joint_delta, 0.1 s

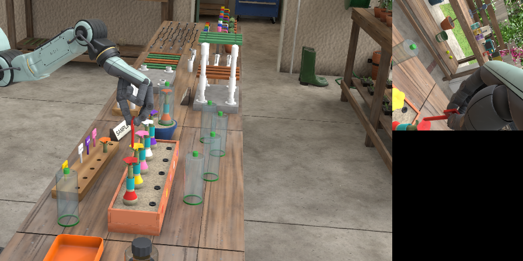R joints 12 35 87 -6 -75 -31, 790 -186 297, 13 -45 -89, 98 16 6, 1, tips 19 46 148, 30 65 150, 8 66 149, -14 52 67. Torso joints 743. Base. Camera 1270 -1466 817, -22 90 -37, 97 25 5

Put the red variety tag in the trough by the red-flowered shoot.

R503550391504565502499t501511496i500495498m499496498r500500500 B500500500
